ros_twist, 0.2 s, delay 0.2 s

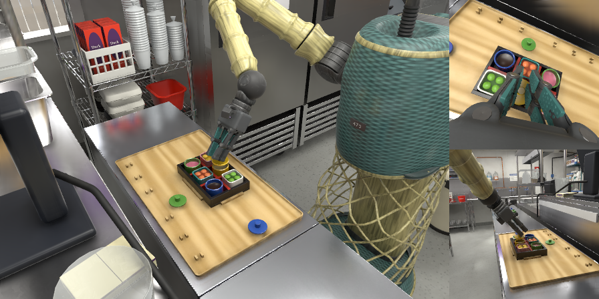R 651 -166 105, 62 6 -78, 9 -100 0, 15. Base. Camera 1124 586 739, -45 -68 -57, -82 57 -4

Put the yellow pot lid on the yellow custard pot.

twist: {linear: {x: 0.000, y: 0.000, z: 0.000}, angular: {x: 0.00, y: 0.00, z: 0.00}}
gripper: {position: 0.000}
cmd_vel: {linear: {x: 0.000, y: 0.000}, angular: {z: 0.00}}
